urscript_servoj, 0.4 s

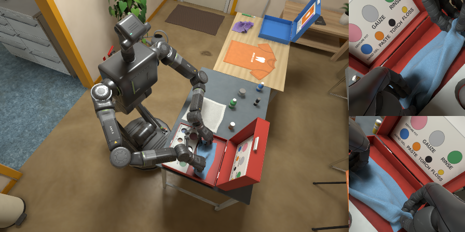R joints 74 32 -90 84 -123 45 -148, 573 -89 820, 0 1 -100, 86 50 0, 0, tips 16 41 122, 20 56 125, 4 56 125, -13 52 122, -28 54 109. L joints 52 26 -72 96 18 -77 69, 517 73 783, 3 0 -100, -100 -4 -3, 23, tips 15 -29 124, 21 -67 125, 4 -67 125, -13 -68 122, -28 -69 109. Torso joints 291. Base. Camera 657 -475 1949, -30 43 -85, 78 62 3
servoj([1.2910, 0.5605, -1.5702, 1.4592, -2.1545, 0.7863, -2.5814]) # right
rq_move(255) # right
set_thumb([0.016, 0.041, 0.122]) # right
set_index([0.020, 0.056, 0.125]) # right
set_middle([0.004, 0.056, 0.125]) # right
set_ring([-0.013, 0.052, 0.122]) # right
set_little([-0.028, 0.054, 0.109]) # right
servoj([0.9000, 0.4470, -1.2487, 1.6775, 0.3092, -1.3406, 1.2127]) # left
rq_move(195) # left
set_thumb([0.015, -0.029, 0.124]) # left
set_index([0.021, -0.067, 0.125]) # left
set_middle([0.004, -0.067, 0.125]) # left
set_ring([-0.013, -0.068, 0.122]) # left
set_little([-0.028, -0.069, 0.109]) # left
set_torso([0.291])
set_base([0.000, 0.000, 0.0000])

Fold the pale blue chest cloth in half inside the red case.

servoj([1.2914, 0.5593, -1.5701, 1.4568, -2.1525, 0.7862, -2.5833]) # right
set_thumb([0.016, 0.045, 0.121]) # right
set_index([0.020, 0.053, 0.124]) # right
set_middle([0.004, 0.056, 0.124]) # right
servoj([0.9018, 0.4421, -1.2464, 1.6642, 0.3327, -1.3424, 1.2012]) # left
rq_move(216) # left
set_thumb([0.015, -0.032, 0.124]) # left
set_index([0.021, -0.063, 0.125]) # left
set_middle([0.004, -0.061, 0.125]) # left
set_ring([-0.013, -0.060, 0.122]) # left
set_little([-0.028, -0.062, 0.109]) # left
set_base([0.000, 0.000, -0.0003])
